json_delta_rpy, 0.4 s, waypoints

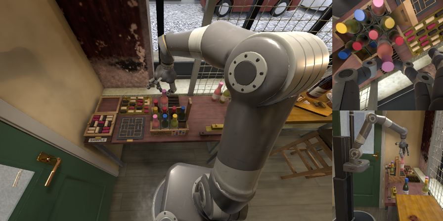R 533 279 1149, 4 10 -99, 38 92 11, 20, tips 0 -23 175, 30 94 176, 0 20 178, -30 95 176. Base. Camera 13 170 1664, 59 11 -80, 18 -98 0

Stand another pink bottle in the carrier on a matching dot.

{"arm": {"position": {"x": -0.8, "y": -2.1, "z": -37.1}, "grip": 0.04, "thumb": {"thumb_x": 0.0, "thumb_y": 35.6, "thumb_z": -18.5}, "index": {"index_x": 0.0, "index_y": 0.1, "index_z": -0.1}, "middle": {"middle_x": 0.0, "middle_y": -50.6, "middle_z": -32.8}, "ring": {"ring_x": 0.0, "ring_y": -0.1, "ring_z": 0.1}}}
